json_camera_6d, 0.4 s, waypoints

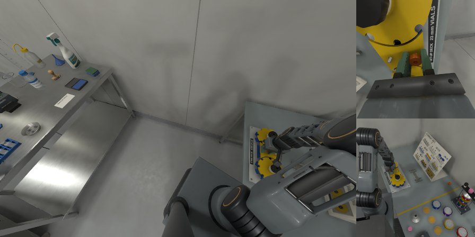R 502 179 677, 0 52 86, -96 -24 14, 25. Base. Camera 1600, 0 -52 -86
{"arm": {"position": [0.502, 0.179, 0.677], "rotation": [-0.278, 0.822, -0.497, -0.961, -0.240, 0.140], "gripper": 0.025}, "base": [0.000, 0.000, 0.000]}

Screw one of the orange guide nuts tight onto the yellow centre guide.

{"arm": {"position": [0.502, 0.179, 0.675], "rotation": [-0.577, 0.698, -0.424, -0.816, -0.497, 0.295], "gripper": 0.040}, "base": [0.000, 0.000, 0.000]}
